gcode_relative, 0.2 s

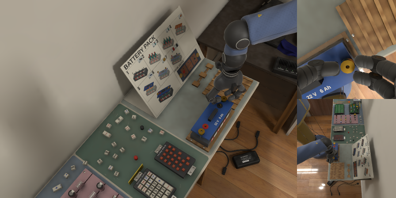R 620 -385 97, 0 0 -100, -33 -95 0, 23, tips 0 -23 159, 15 22 161, -15 22 160. Base. Camera 263 183 1092, 47 -28 -83, -62 -78 -9

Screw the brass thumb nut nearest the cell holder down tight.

G91 G1 X-0.6 Y-0.1 Z-0.4 A0.0 B0.1 C20.6 S23.3
